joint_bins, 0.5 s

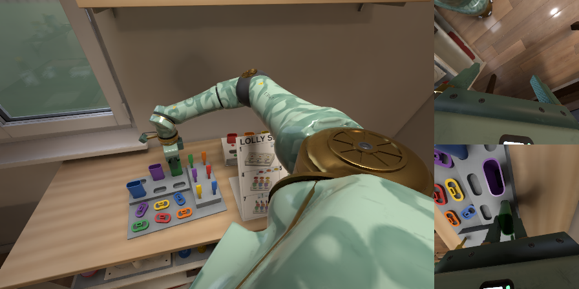R joints 89 50 -109 83 -113 77 -41, 507 -340 893, 1 1 -100, 80 -60 0, 24. L joints 10 71 -37 105 83 -78 51, 323 430 798, 0 0 -100, 0 100 0, 110. Torso joints 373. Base. Head -54 43. Camera 103 -67 1415, 43 -60 -68, -81 -58 0

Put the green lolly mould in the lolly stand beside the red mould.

169 146 128 154 127 172 116 1 128 128 128 128 128 128 128 255 128 128 128 128 128 128
